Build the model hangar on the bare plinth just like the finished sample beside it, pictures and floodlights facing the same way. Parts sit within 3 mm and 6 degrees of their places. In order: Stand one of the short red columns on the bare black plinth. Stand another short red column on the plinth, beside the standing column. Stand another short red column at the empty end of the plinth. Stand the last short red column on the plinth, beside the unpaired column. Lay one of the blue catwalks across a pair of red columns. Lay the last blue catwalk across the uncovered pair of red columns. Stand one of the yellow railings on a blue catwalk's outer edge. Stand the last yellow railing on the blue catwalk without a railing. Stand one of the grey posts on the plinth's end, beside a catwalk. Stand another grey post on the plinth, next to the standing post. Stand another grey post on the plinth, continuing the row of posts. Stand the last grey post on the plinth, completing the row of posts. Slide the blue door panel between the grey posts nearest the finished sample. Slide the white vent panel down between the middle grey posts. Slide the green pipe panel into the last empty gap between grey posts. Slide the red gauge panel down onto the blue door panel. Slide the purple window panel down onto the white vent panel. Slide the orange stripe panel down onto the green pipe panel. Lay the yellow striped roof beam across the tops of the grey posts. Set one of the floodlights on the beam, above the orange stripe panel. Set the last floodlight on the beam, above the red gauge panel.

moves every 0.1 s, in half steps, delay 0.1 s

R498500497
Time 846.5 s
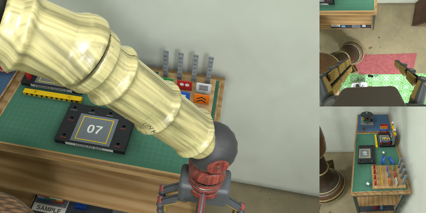C550 R516693335500600499598500483132e441549320

B502498501
B508493501
B517486500
B526479500
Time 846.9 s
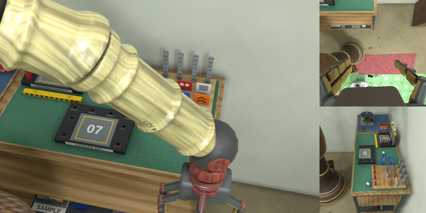C550 R517692336500600499599500483132e442549321

B534474500
B539470500
B542468499
B542467500
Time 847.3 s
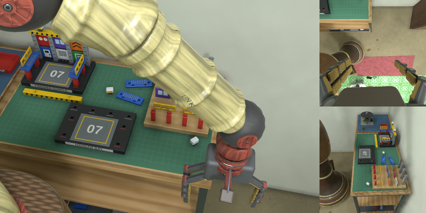C550 R531693349500600499599500483132e455550332

B540469500
B535473500
B528479500
B520485500
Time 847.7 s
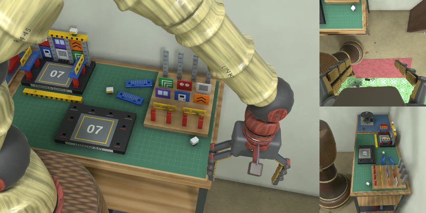C550 R546693362500600499599500483132e469550345

B511491500
hold
hold
hold
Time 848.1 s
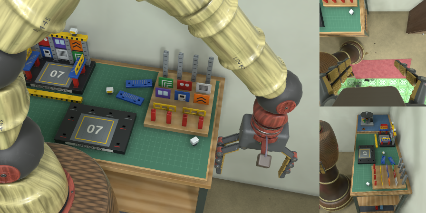C550 R549693365500600499599500483132e474549349

hold
hold
hold
hold
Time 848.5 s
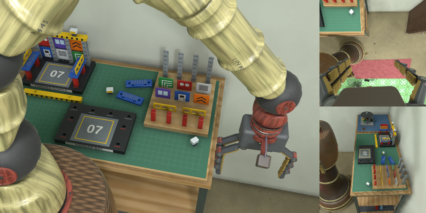C550 R549693365500600499599500483132e475550350

hold
R495498496
R496504498
R497516499e514526517
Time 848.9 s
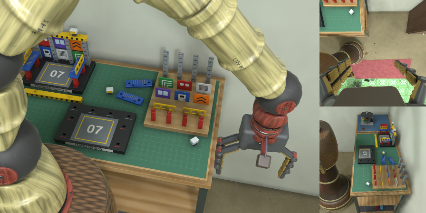C550 R549693365500600499599500483132e475550349

R499532498e514542517
R498548497e514554517
R498552497e517556518
R498552497e517556518
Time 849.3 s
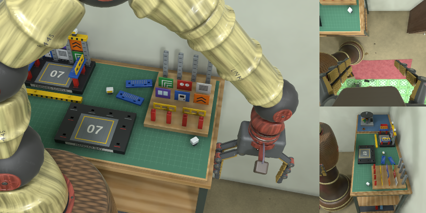C550 R549700365500600499599500483132e475555350

R498546497e514554517
R498542497e511552517
R496542498e511552517
R496542498e511552517
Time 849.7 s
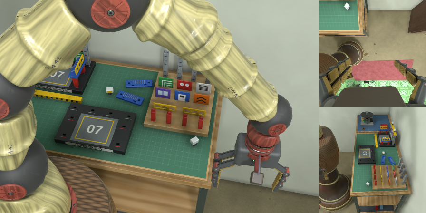C550 R549710365500600499599500483132e476565350

R498542497e511552517
R498538497e510550515
R498528497e504544514
hold
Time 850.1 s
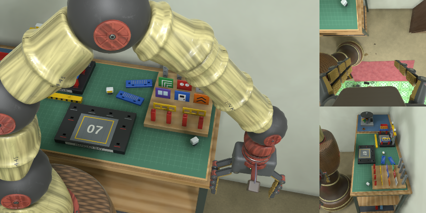C550 R549719365500600499599500483132e476574350

R499502498
hold
hold
hold
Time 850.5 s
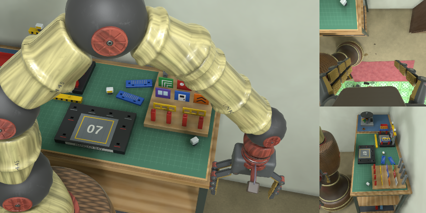C550 R549719365500600499599500483132e475576350

hold
R487502513500492500460
R475504531500484500460
R460508555500474500460
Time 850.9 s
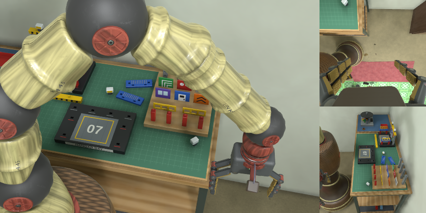C550 R548720367500600499599500486132e475576350

R449510572500466500500
R444512582502462499460
R444512582503460501460
R446512581503460501460
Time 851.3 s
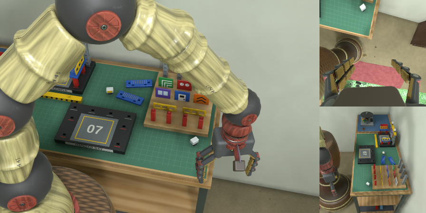C550 R539722382501600499600499510113e471575356

R446512581503460501460
R444512583503460501460
R443512584501460502460
R445512584501460502460
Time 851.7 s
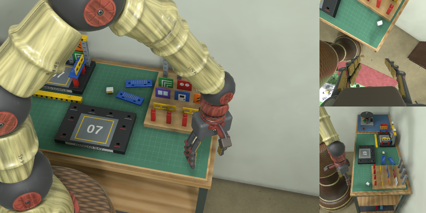C550 R528725399501600499593500537076e467575363

R445512584503460501460
R444512583503460501467
R444512583503460501500
R445512584503460501500
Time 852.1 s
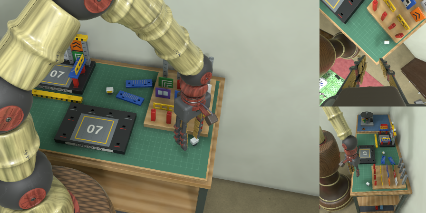C550 R517727416501600499579500561040e463576371

R445512584504460502500
R444512583504460502500
R444512583503460501500
R445510584503460501500
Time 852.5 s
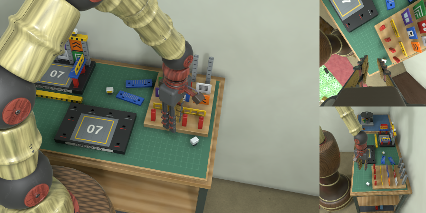C550 R506730434501600500559500581030e461578380

R444512585501460502500
R445512584503460501500
R448512578503462501500
R460514563503470501500
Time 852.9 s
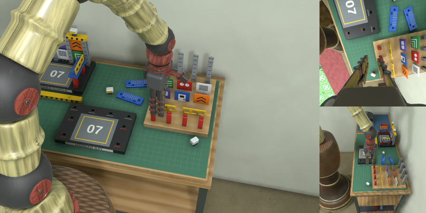C550 R495733451501600500534500594030e457582390

R471518543501480502500
R486518522503490501500
R494512506503496501500
R499506498
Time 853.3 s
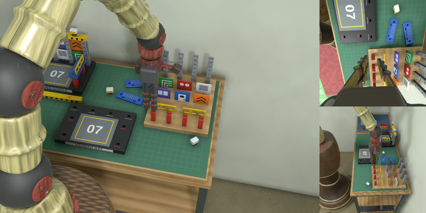C550 R490736460501600500522500598030e455585397

hold
hold
hold
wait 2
R499496496
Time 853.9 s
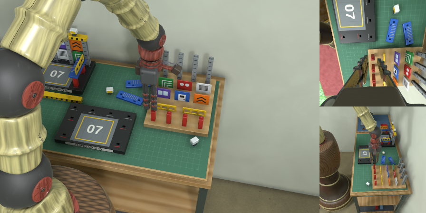C550 R490737459500600501521499598030e456586397

hold
hold
hold
R501516497
R503534498
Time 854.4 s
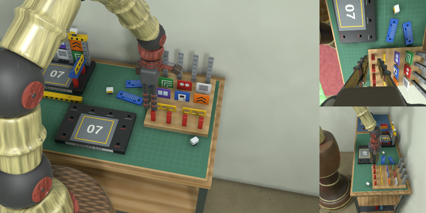C550 R490737459500600501521499598030e456585397

R505554497497498499500
R503560498
R501556497
R498544497
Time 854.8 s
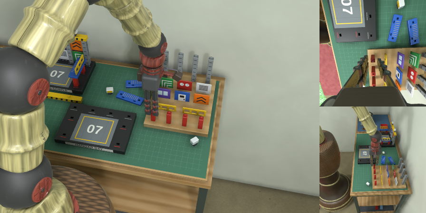C550 R491746459500600499520501598030e459591402

R498524497
hold
hold
R498498497500500500477
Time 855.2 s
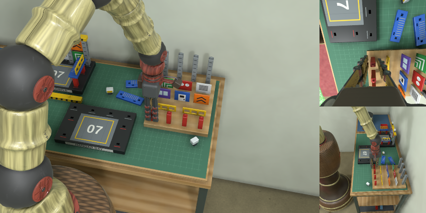C550 R491752459500600499521500598030e460595405

hold
hold
hold
hold
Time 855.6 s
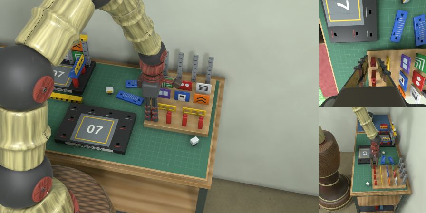C550 R491752459500600499521501598026e460595405

hold
hold
hold
hold
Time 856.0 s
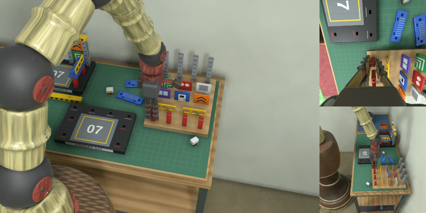C550 R491752459500600499521501598015e460595405

hold
hold
hold
R499482498
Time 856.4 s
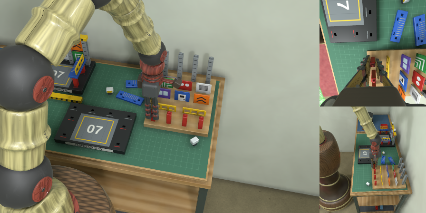C550 R491752459500600499521501598015e460595405

R495464496
R468458492
R437468484
R406482478
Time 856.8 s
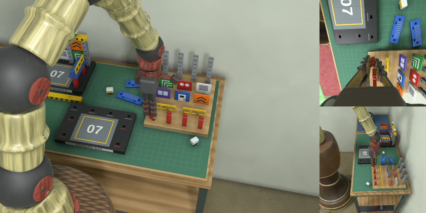C550 R488746458500600500521500598015e458591402

R392492475
R386496473
R386496473
R386496473
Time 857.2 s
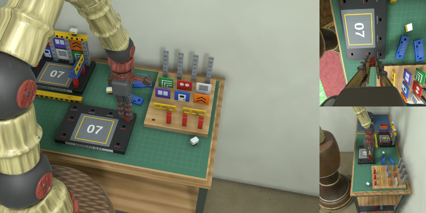C550 R466744454501600500521500598015e446586399

R386498473
R387498474
R387498474
R387496474
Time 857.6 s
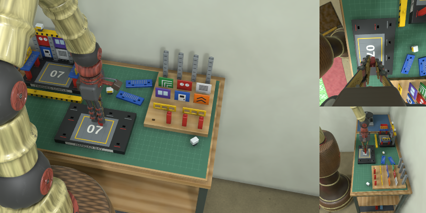C550 R443744449502600500521500598015e434582396

R389496473
R397496475
R411500478
R438506486
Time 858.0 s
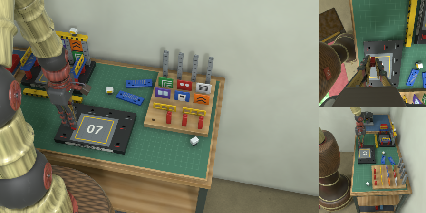C550 R421743444502600500521500598015e423580393

R464514493
R486514497
R496510498501502502500
R501504497
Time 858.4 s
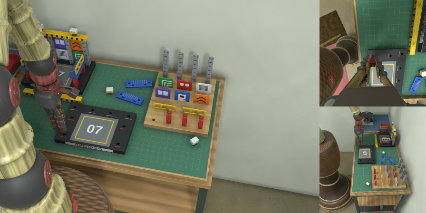C550 R414746443501600499521500598015e418582394

hold
hold
hold
hold
hold
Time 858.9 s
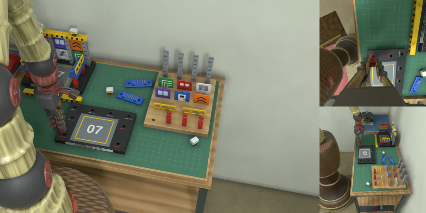C550 R414746443500600500521500598015e418582394

R503500498
hold
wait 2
R501508497
R499516498498500501500
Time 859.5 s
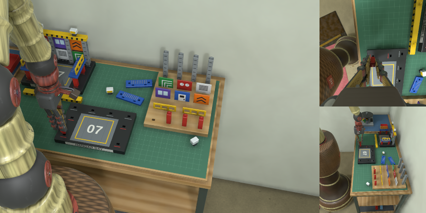C550 R414746443500600500521500598015e418582395

R499518498
R500516500
R501516497500500500500
R502516496
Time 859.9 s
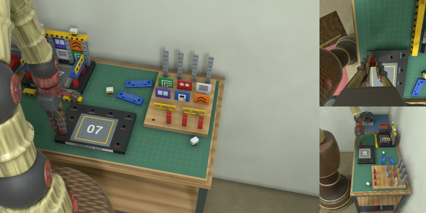C550 R414750444500600499521501598015e418584398

R501510497
hold
hold
R501502497500500500512
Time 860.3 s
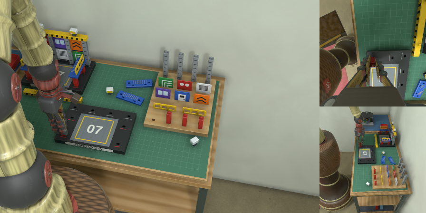C550 R414752444500600499521501598015e417586399

hold
hold
hold
hold
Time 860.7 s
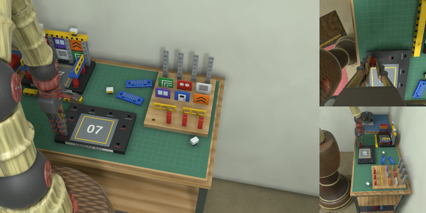C550 R414752444500600499521501598019e417586400

hold
hold
hold
R501482497
R501462497
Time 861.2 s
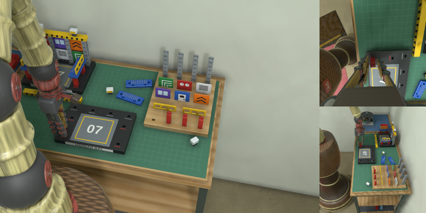C550 R414752443500600499521501598027e417586399

R502446499
R505444497
R527446501
R553450508500500500503
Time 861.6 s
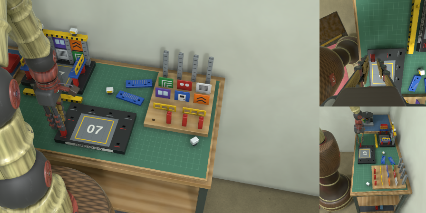C550 R415742443500600499521501598027e418580392

R584468511
R604488512
R614500513
R614502513
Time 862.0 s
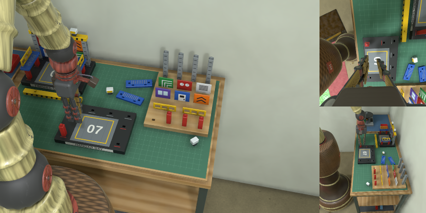C550 R432736446499600499521501598027e426577388

R614502513
R613502511
R615502515
R615502515
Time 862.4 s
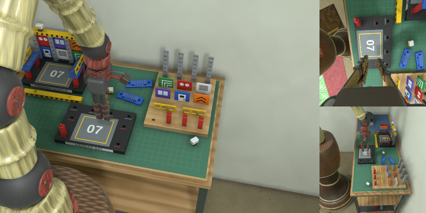C550 R455737449499600499521501598030e437578391

R615502515
R615502515
R614504513502500499500
R614504513
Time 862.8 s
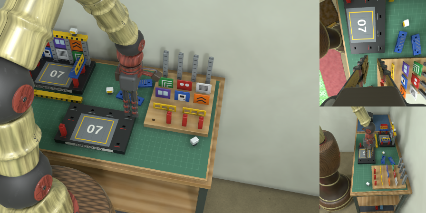C550 R478737452499600499521501598030e448582393

R613502514
R605502514
R583508510
R557514506
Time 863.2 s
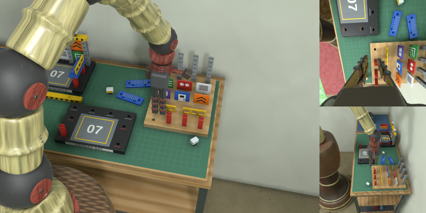C550 R500737455499600499521501598030e460586396

R528516503
R508514502
hold
hold
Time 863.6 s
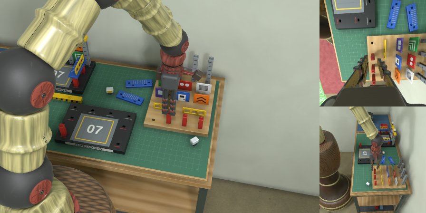C550 R506740456499600499521501598030e465590398

R498498497
R498500497502500499500
hold
hold
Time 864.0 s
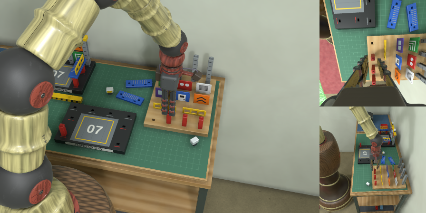C550 R505741456500600500521500598030e465590398

R499498498
hold
hold
R496498498
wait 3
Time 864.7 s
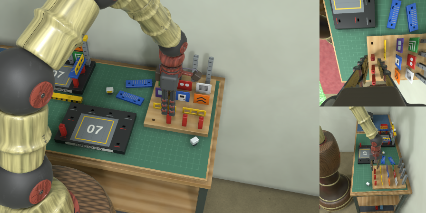C550 R505741456500600500521500598030e464590398

R498510497
R498524497
R496540498
R497546499
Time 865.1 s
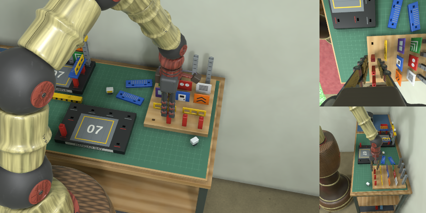C550 R505744456500600500521500598030e465591399

R498542497
R498530497
R498514497
hold
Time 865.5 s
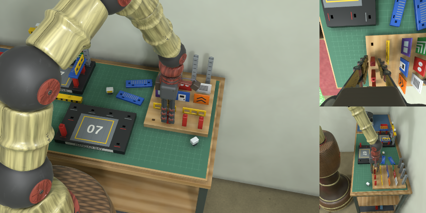C550 R505752456500600500521500598030e468596402

hold
R498498497500498500477
hold
hold
hold
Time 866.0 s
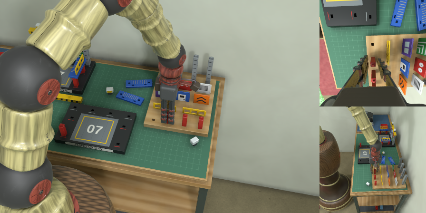C550 R505752456500600500520500598030e468597403

R499498498
hold
hold
hold
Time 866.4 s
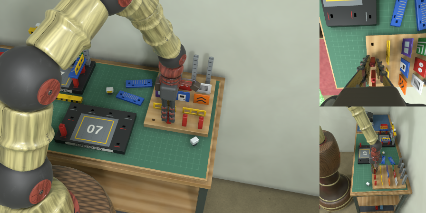C550 R505752456500600500520500598016e468597403

hold
hold
hold
hold
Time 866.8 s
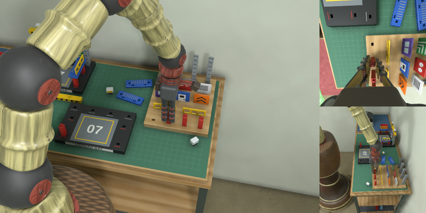C550 R505752456500600500520500598015e468597403

R499482498
R493466497
R469460501
R438470500
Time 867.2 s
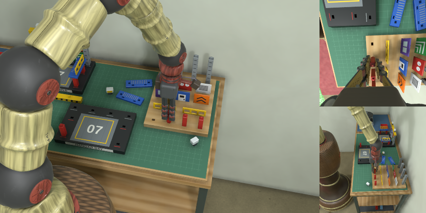C550 R505749456500600500520500598015e467595401

R408482503
R392492504
R386496506
R386498506
